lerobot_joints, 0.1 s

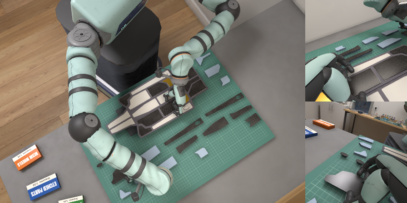R joints 115 73 -122 70 -118 140 -16, 489 -484 19, -16 -47 -87, -95 31 0, 23, tips 14 14 90, 14 63 91, 5 37 62. L joints 98 24 -67 104 69 -77 116, 480 -183 45, -17 -47 -87, -94 34 0, 29, tips 12 -11 91, 13 -68 91, 5 -36 59. Torso joints 105. Base. Camera 584 -419 1016, -17 21 -96, 78 62 0
{"right_j1.pos": 115.3, "right_j2.pos": 72.7, "right_j3.pos": -122.3, "right_j4.pos": 70.4, "right_j5.pos": -118.0, "right_j6.pos": 140.2, "right_j7.pos": -16.4, "right_grip.pos": 29, "right_thumb_x.pos": 13.5, "right_thumb_y.pos": 13.9, "right_thumb_z.pos": 90.3, "right_index_x.pos": 13.5, "right_index_y.pos": 62.9, "right_index_z.pos": 91.4, "right_middle_x.pos": 5.0, "right_middle_y.pos": 36.7, "right_middle_z.pos": 62.0, "left_j1.pos": 97.6, "left_j2.pos": 24.3, "left_j3.pos": -67.3, "left_j4.pos": 104.0, "left_j5.pos": 68.6, "left_j6.pos": -76.9, "left_j7.pos": 116.4, "left_grip.pos": 36, "left_thumb_x.pos": 11.9, "left_thumb_y.pos": -10.7, "left_thumb_z.pos": 90.8, "left_index_x.pos": 12.9, "left_index_y.pos": -67.8, "left_index_z.pos": 91.1, "left_middle_x.pos": 5.4, "left_middle_y.pos": -36.3, "left_middle_z.pos": 59.2, "t1.pos": 104.6, "forward.pos": 0.0, "left.pos": 0.0, "turn_left.pos": 0.0}

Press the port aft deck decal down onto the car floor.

{"right_j1.pos": 115.3, "right_j2.pos": 72.6, "right_j3.pos": -122.3, "right_j4.pos": 70.3, "right_j5.pos": -118.0, "right_j6.pos": 140.2, "right_j7.pos": -16.4, "right_grip.pos": 10, "right_thumb_x.pos": 13.7, "right_thumb_y.pos": 16.1, "right_thumb_z.pos": 90.6, "right_index_x.pos": 14.5, "right_index_y.pos": 59.1, "right_index_z.pos": 90.5, "right_middle_x.pos": 5.0, "right_middle_y.pos": 36.7, "right_middle_z.pos": 59.1, "left_j1.pos": 97.5, "left_j2.pos": 24.2, "left_j3.pos": -67.3, "left_j4.pos": 103.9, "left_j5.pos": 68.6, "left_j6.pos": -76.8, "left_j7.pos": 116.4, "left_grip.pos": 38, "left_thumb_x.pos": 12.8, "left_thumb_y.pos": -10.2, "left_thumb_z.pos": 90.9, "left_index_x.pos": 12.6, "left_index_y.pos": -69.0, "left_index_z.pos": 90.7, "left_middle_x.pos": 5.4, "left_middle_y.pos": -36.3, "left_middle_z.pos": 61.9, "t1.pos": 104.6, "forward.pos": 0.1, "left.pos": 0.2, "turn_left.pos": 0.0}
